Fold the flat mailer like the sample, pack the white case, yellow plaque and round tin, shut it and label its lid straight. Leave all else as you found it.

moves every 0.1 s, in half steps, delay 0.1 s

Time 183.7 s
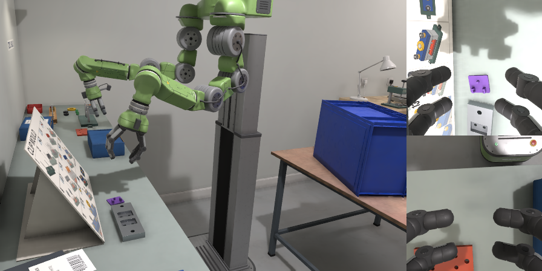C516 R376597642524597510540499408034t518475631i518525630m482525631r482475631e436537653 L443590485465592484584539539050t519535647i518470647m482470647r482530647e509554554

L519498394490490516500t500497500i500501500m500501500r500499500
L509498393491486512500t500496499i500503499m500504499r500497499
Re498498500 L503496392491484512500t500498501i500494501m500495501r500506501e485502441
L503494394491484510500t500498500
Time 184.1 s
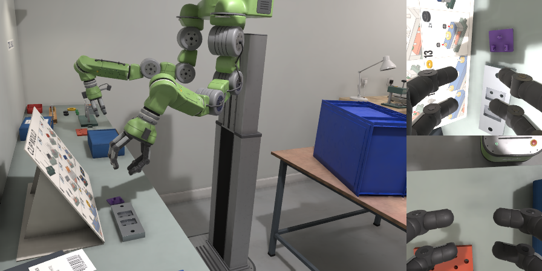C516 R376597642524597510540499409034t518475631i518525630m482525631r482475631e436537653 L446590462456586475575550542040t519531646i518475646m482475646r482525646e508554543

L505494394491484510500
L503492394491484510500m500498500
L502494396491486510500
L501492395491486510500
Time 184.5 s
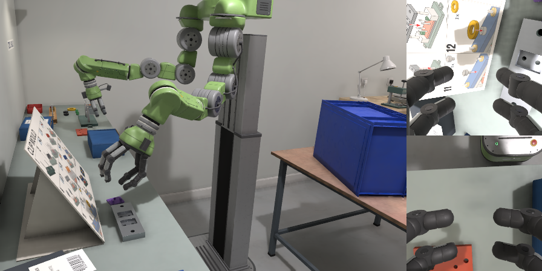C516 R376597642524597510540500409034t518475631i518525630m482525631r482475631e436536653 L447589439453582466567558547042t519529646i518471646m482472646r482529646e505551529

L500494405493486511500
L499494419494486509500
L501496455
L499496487
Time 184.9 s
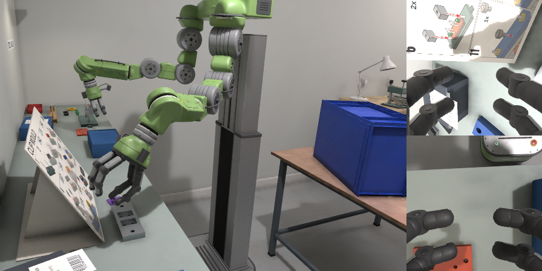C516 R376597641524597510540500409034t518475631i518525630m482525631r482475631e436536653 L448588419452577459558564550042t519529646i518471647m482471646r482529646e504546518

hold
hold
hold
hold
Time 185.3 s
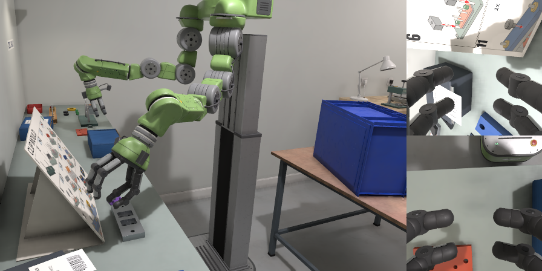C516 R376597642524597510540500409034t518475631i518525630m482525631r482475631e436536653 L448588419452577458558564550042t519529646i518471647m482471646r482529646e504546518

hold
L499498504
hold
hold
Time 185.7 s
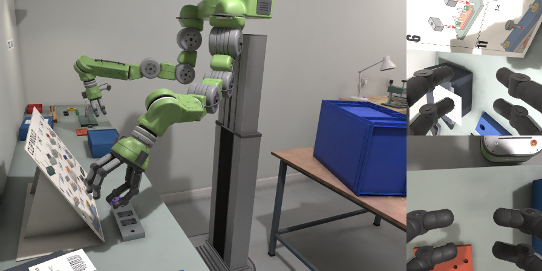C516 R376597641524597510541500409034t518475631i518525630m482525631r482475631e436536653 L447588419452577458558564550042t519529646i518471647m482471646r482529646e503546518

hold
B501504500
B505514502
R502498500 B510528504
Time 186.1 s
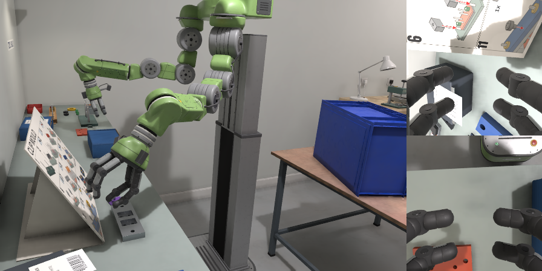C516 R376597641524597510541499409034t518475631i518525630m482525631r482475631e436536653 L448588419452577458558564550042t519529646i518471647m482471646r482529646e503546518

R502498492502500500500 B514539505
B515544505
B514541505
B510531504
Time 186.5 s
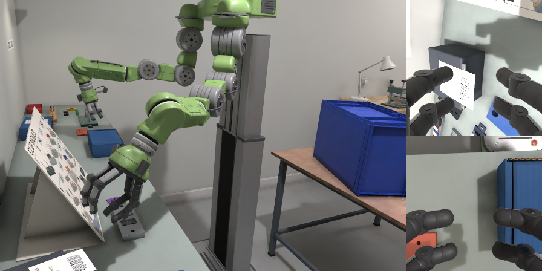C516 R377597618524596511542500409034t518475631i518525630m482525631r482475631e437536631 L452589396453577457557564552042t519529646i518471647m482471646r482529646e507546497

B505516502
hold
hold
hold
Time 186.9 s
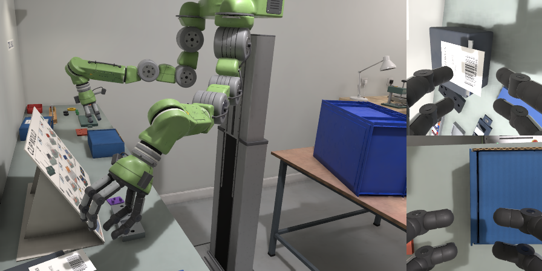C516 R378597615524597511542500409034t518475631i518525630m482525631r482475631e438537627 L454588394452577457557564551042t519529646i518471647m482471646r482529646e508546495

R501498496
hold
L504510484
hold
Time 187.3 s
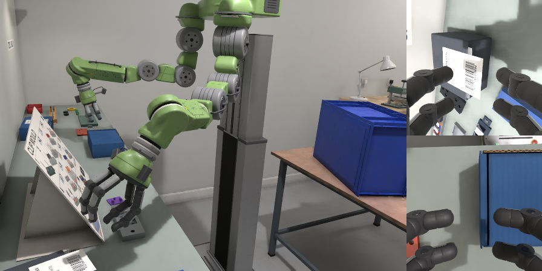C516 R378597614524596511542500409034t518475631i518525630m482525631r482475631e438536627 L454589393453577457557564552042t519529646i518471647m482471646r482529646e508546494

hold
hold
hold
L504512501491502510500t500497500i500504500m500503500r500496500
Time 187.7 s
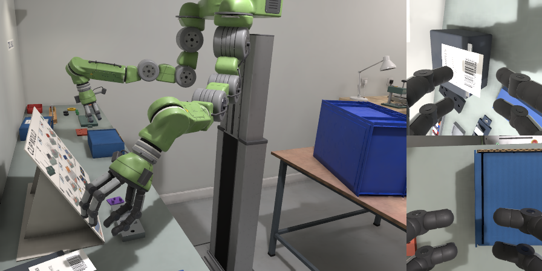C516 R378597615524597511542500409034t518475631i518525630m482525631r482475631e438536627 L454588393453577457557564551042t519529646i518471647m482471646r482529646e508546494

L506534491483502521500t500491500i500509500m500509500r500491500
L509546488479502526500t500488500i500512500m500512500r500488500
L511540490477502525500t500489500i500511500m500512500r500489500
L510538494477502525500t500493498i500511497m500510497r500489497
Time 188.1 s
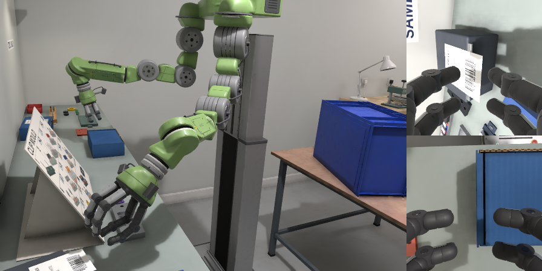C516 R378597614524596511542500409034t518475631i518525630m482525631r482475631e438536627 L455596391441562448547579541020t519517646i518482647m482482647r482518647e512555498

L506534493477502525500t500499500i500501500m500501500r500499500
R501500504 L493530488477502527500t500497499i500505499m500504499r500496499
L482524481477500525500t500489496i500516494m500516494r500484494
L475518475484498517500t500500501i500501500m500501500r500499500
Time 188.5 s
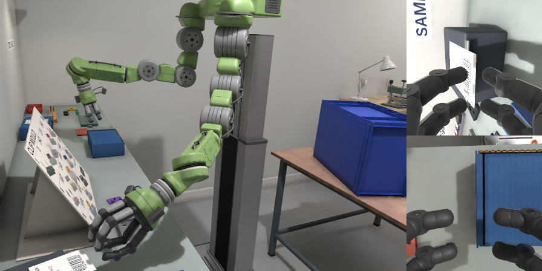C516 R378597615524597511542500409034t518475631i518525630m482525631r482475631e438536627 L453602387430541441531591527005t519511645i518490644m482490644r482510644e514561498

L473508475492500508500t500494498i500509497m500509497r500491497
L483500486497500503500t500505503i500491504m500492504r500508504
L494496499m500494503r500506503
Lt500505502i500491503m500492503r500508504
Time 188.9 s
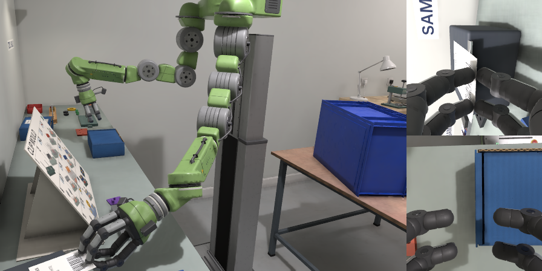C516 R378597614524597511542500409034t518475631i518525630m482525631r482475631e438536627 L450603384429536439527593524004t519511645i518491645m482490645r482509644e512560495

Li500496501m500497501r500506503
Lt500491498i500509498m500509498r500500501
Lr500489498
Li500509498
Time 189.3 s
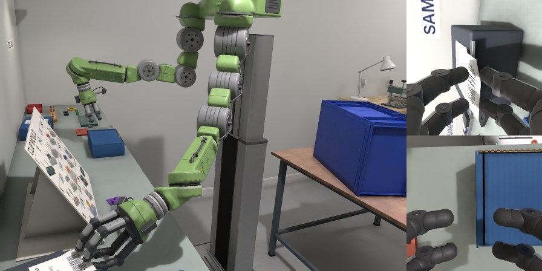C516 R378597614524597511542500409034t518475631i518525630m482525631r482475631e438536627 L450603384430536439527593524004t519509646i518489646m482490646r482512646e512560494

Lt500494499i500507498
Lt499493499i500510497m500505498r500494499
Lt499491498i500513495m500508497
Lt499491497i500515493m500511495
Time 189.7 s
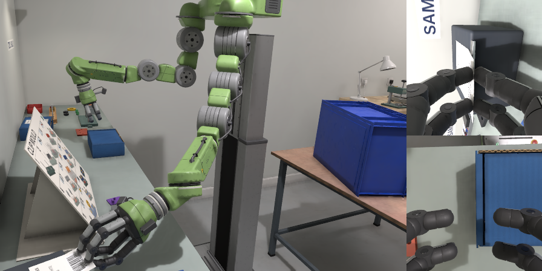C516 R378597614524597511542500409034t518475631i518525630m482525631r482475631e438536627 L450603384429536439527593523000t518505646i518492646m482492646r482506645e512560494

Lt500491495i500515492m500514493
Lt500491493i500515492m500515492
hold
hold
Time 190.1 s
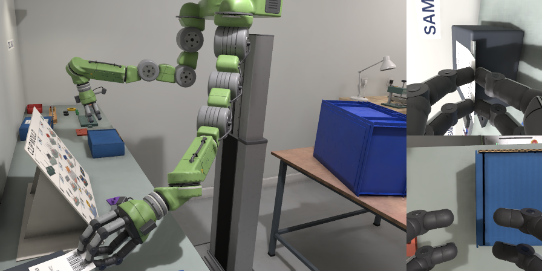C516 R378597614524597511542500409034t518475631i518525630m482525631r482475631e438536627 L450603384430536439527593523000t518506645i518494645m482494644r482507645e512560494

hold
Lt500498500i500502499m500501500
Lt501496500i500503499m500502500
Lt501495499i500505498m500503500
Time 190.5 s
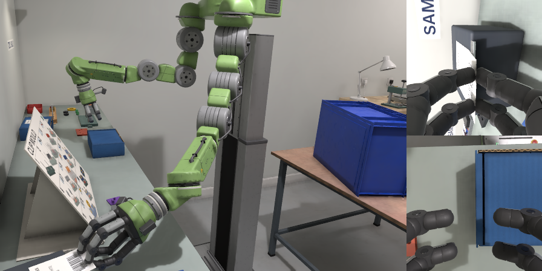C516 R378597614524597511542500409034t518475631i518525630m482525631r482475631e438536627 L450603384429536439527593523000t518506646i518493645m482494645r482506646e512560494

L498494501t501493498i500507497m500506499
L498488501t501492497i500510496m500508498
L499482504t500492496i500512494m500510496
L502474507
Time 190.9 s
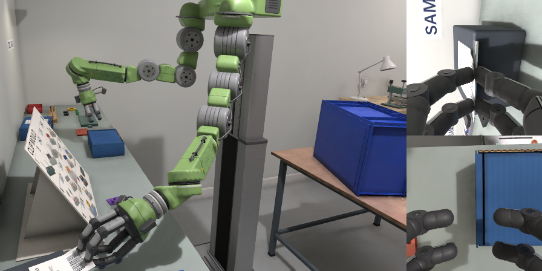C516 R378597614524596511542500409034t518475631i518525630m482525631r482475631e438536627 L449601383430536439527593524000t519505646i518493645m482494646r482507646e512560495

L507462512
L517446531500504498500
L524436553501506496500
L526448580504510491500
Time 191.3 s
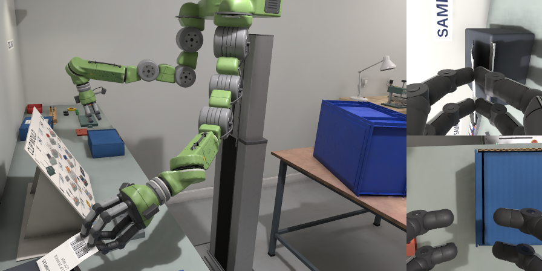C516 R378597614524596511542500409034t518475631i518525630m482525631r482475631e438536627 L452592389429538441529593523000t519505646i518493645m482495645r482507646e515562502

L520464604510516486500
L516478613512518484500
L514484614510520484500
L513488616510520484500
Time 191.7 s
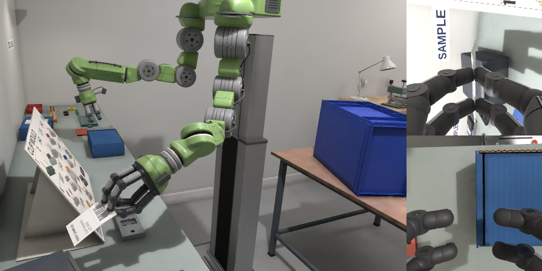C516 R378597614524596511542500409034t518475631i518525630m482525631r482475631e438536627 L456586412428549452542587526000t519505646i518493645m482495645r482507646e519565517

L511486618512520482500
L503482616516518477500
L491480615518516467500t499499498i500503498m500501498
L473476613522510458500t499498498i500505498m500502497
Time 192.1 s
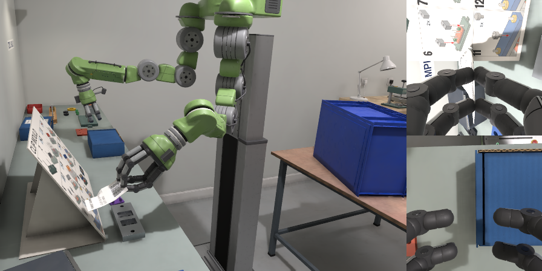C516 R378597614524596511542500409034t518475631i518525630m482525631r482475631e438536627 L456584436433565466559576528000t519506646i518493645m482495645r482507646e520564529

L459474610526506451500t498497497i500507497m500502497
L450476605527502449500t498495497i500509496m500505496
L448480605524500450500t498493497i500511496m500508496
R502498500 L448484605518500459500t499491496i500512495m500511495
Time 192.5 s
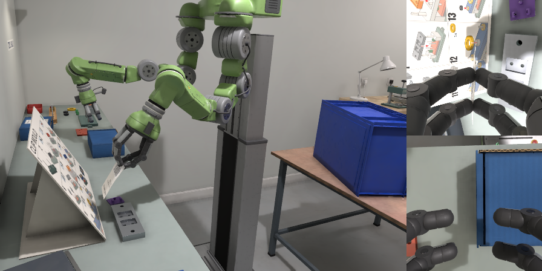C516 R378597614524596511542500409034t518475631i518525630m482525631r482475631e438536627 L447580459460589480581545538000t517507645i518494645m482493644r482505646e512555529

L450490607516502467500
L451494610512502476500e468478515
L451496610508502485500e474492521
L451500610e491500531
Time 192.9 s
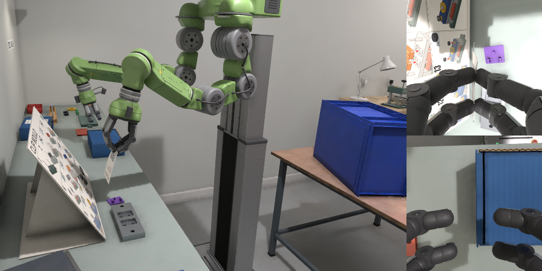C516 R378597614524596511542500409034t518475631i518525630m482525631r482475631e438536627 L436579481477596488587527541000t517506645i518495645m482494644r482506646e506550533

Re496496499 L453500610501500504500e500512535
L455504609496500518500
L457508609489502528500
L460514606481502543500
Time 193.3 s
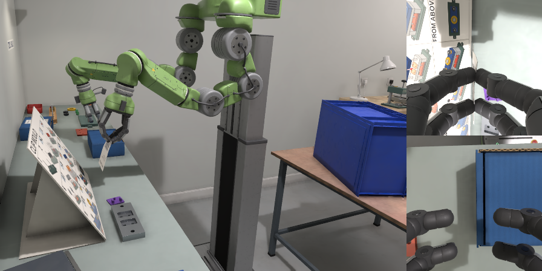C516 R378597614524596511542500409034t518475631i518525630m482525631r482475631e438536627 L426579504467593483584537539000t517506645i518495645m482494644r482506646e510555542

L465522603477500552500
L469524604476500556500
L472522606477502552500
L476520609482502541500
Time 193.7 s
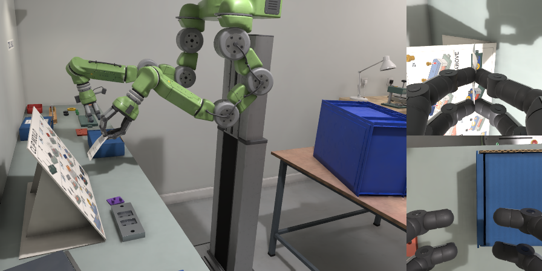C516 R378597615524597511542500409034t518475631i518525630m482525631r482475631e438536627 L417583526437571469564571530000t517506645i518495645m482494644r482507646e529567550

L477516614489502530500
L477514614492502525500
L479516614491502520500
L481516615491502519500
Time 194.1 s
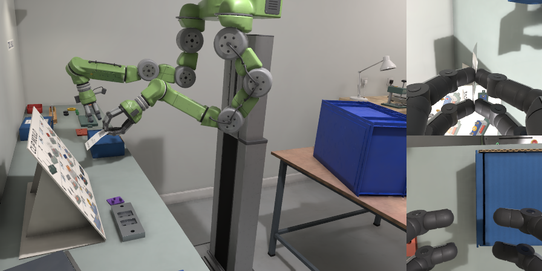C516 R378597614524596511542500409034t518475631i518525630m482525631r482475631e438536627 L412586549425555464550584523000t517506645i518495645m482494644r482507646e530571548

L481514615491502519500
L481514615493500519500
L481514615493500519500
L481514613493502519500
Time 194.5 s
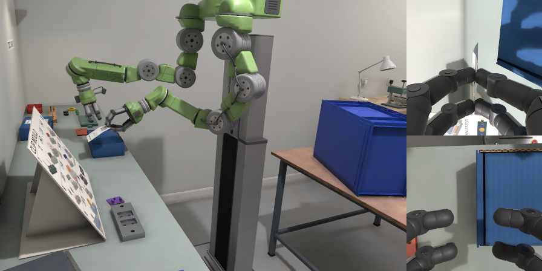C516 R378597615524597511542500409034t518475631i518525630m482525631r482475631e438536627 L407589574418542461538591517000t517506645i518495645m482494644r482507646e520574554

L482514609492502517500
L485512597494502515500
L488508577495502511500
L496504544498502508500
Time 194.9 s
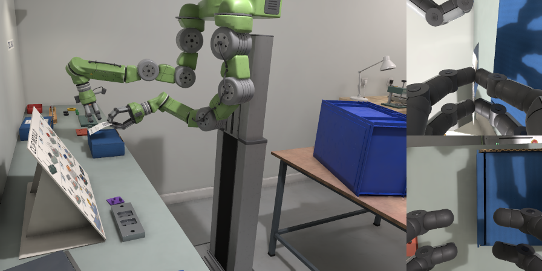C516 R378597615524597511542500409034t518475631i518525630m482525631r482475631e438536627 L402592594414530459528595512000t517506645i518495645m482494644r482507646e511574565

L501500515
hold
hold
hold
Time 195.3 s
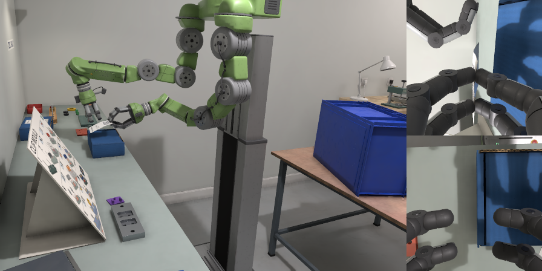C516 R378597615524597511542500409034t518475631i518525630m482525631r482475631e438536627 L402592596413529460526596512000t517506645i518495645m482494644r482507646e510574566

hold
L502500499
L505500495
hold
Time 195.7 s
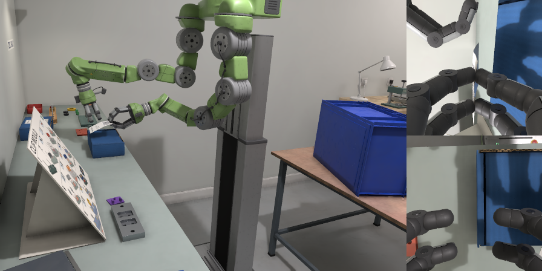C516 R378597615524596511542500409034t518475631i518525630m482525631r482475631e438536627 L402592596413529460526596512000t517506645i518495645m482494644r482507646e510574566

hold
hold
hold
L508510500501498496500e498486501
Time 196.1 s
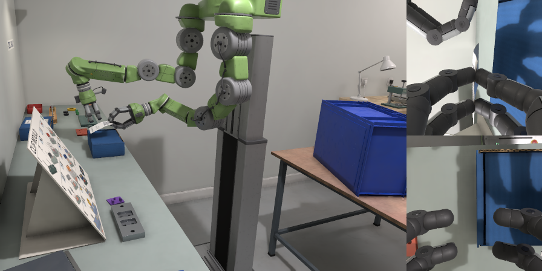C516 R378597615524596511542500409034t518475631i518525630m482525631r482475631e438536627 L402592596413529460526596512000t517506645i518495645m482494644r482507646e511574565

R505500495 L514520501502496492500
R518504469e507508489 L514522501504498493500
R533510440e515516479 L510522500e500506498
R542508420e519508472 L506516499502500499500
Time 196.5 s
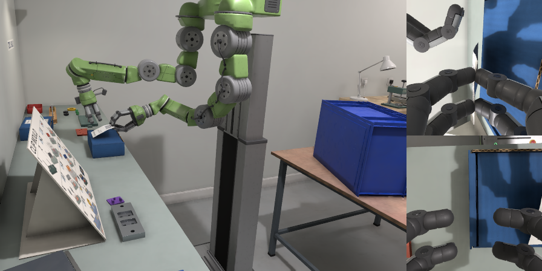C516 R381598609524597511542500409034t518475631i518525630m482525631r482475631e440537625 L404597596415534459531594514000t517506645i518495645m482494644r482507646e511573566

R548514413500500498500e518502469 L506516499
R546526421e515512471 L504516499e500498502
R542538436500500498500 L500512498e498500501
R532542462e507512489 Le498502500
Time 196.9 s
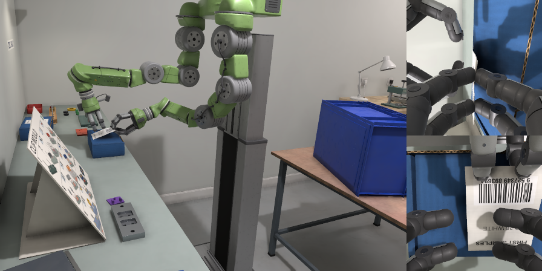C516 R390603592525596512543500410034t518475631i518525630m482525631r482475631e444540619 L405600596415534459531594515000t517506645i518495645m482494644r482507646e511572566

R520538484e509522496 Le500500500
R509522496
R508514500
Lt502497500i500501499m500502501
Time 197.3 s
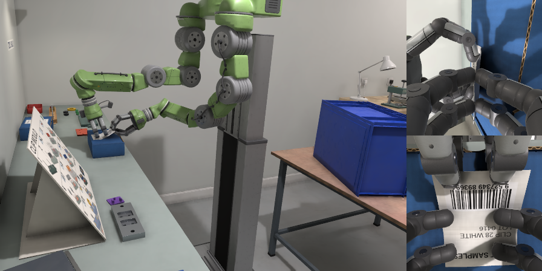C516 R392607590524596512542500409034t518475631i518525630m482524629r482475629e445542618 L405600596415534459531594515000t517507645i518495645m482494644r482507646e510572566

Rr500500502 Lt503495499i500502498m500503501
Rt500501500m500502502 Lt504493498i500491500m500491501r500499500
R506512501r500501503 L500498500t504492497i500493499m500493499r500501500
Rm500503503 Lt503491496i500493499m500493499r500501500
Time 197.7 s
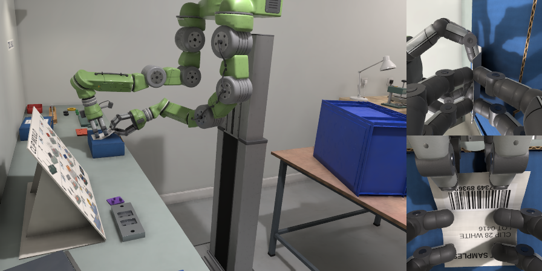C516 R392607590524597511542500409033t518475630i518525630m482524629r482474629e445542619 L404600596415534459531594515000t520504646i518488645m482489645r482506646e510572566

Lt501493495i500490500m500493498
Rm500503503r500501503 Lt498496496i500489502m500491500
Rm500503503 Lt496498497m500490501
Ri500500501m500503504r500501504 Lt495501498m500493501
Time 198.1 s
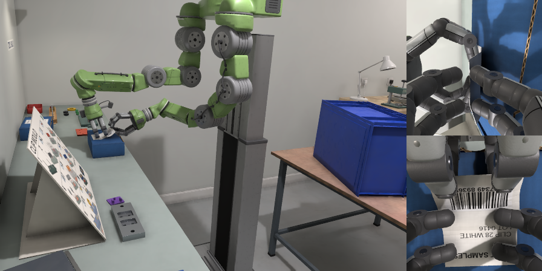C516 R392607590523597511542500409033t518476630i518525630m482524629r482475630e445542619 L404600596415534459531594515008t520503644i518479646m482481644r482506645e510572566

Rm500503504
Rt500499500m500503504r500500504 Lt501501502
Rm500504503 Lt505501503
Rm500504503 Lt507501504
